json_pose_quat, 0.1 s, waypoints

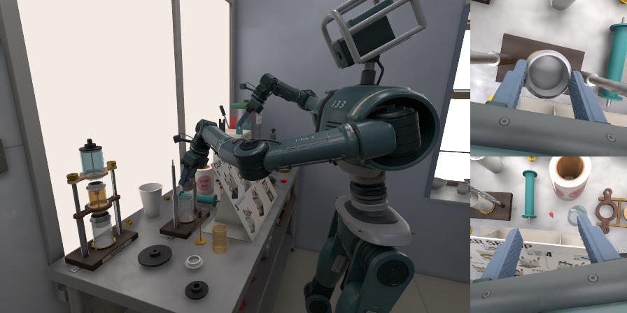R 421 -327 362, 57 0 -82, 1 -100 0, 66. L 599 -66 184, 41 -11 -91, -26 -97 0, 50. Base. Camera 340 812 508, 9 -96 -26, -100 -9 0
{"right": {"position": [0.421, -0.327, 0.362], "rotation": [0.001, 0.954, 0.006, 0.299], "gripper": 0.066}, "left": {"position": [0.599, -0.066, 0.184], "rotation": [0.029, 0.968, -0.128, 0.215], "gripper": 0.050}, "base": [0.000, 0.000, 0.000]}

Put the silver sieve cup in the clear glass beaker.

{"right": {"position": [0.422, -0.326, 0.362], "rotation": [0.001, 0.955, 0.012, 0.296]}, "left": {"position": [0.604, -0.064, 0.154], "rotation": [0.030, 0.968, -0.128, 0.216], "gripper": 0.044}, "base": [0.000, 0.000, -0.001]}
